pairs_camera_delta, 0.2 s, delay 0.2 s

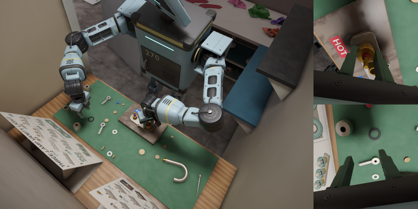R -398 41 1061, -7 58 81, 32 -76 57, 50. L -50 114 1107, -8 57 82, -93 24 -26, 32. Base. Camera 1058, 7 -58 -81

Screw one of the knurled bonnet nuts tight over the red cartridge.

R: position x=+0 y=+0 z=+0 | L: position x=+1 y=+1 z=+1 rotation rx=-4.2 ry=+29.3 rz=+41.6 grip=-8 | base forward=+0 left=+0 turn_left=+0.0
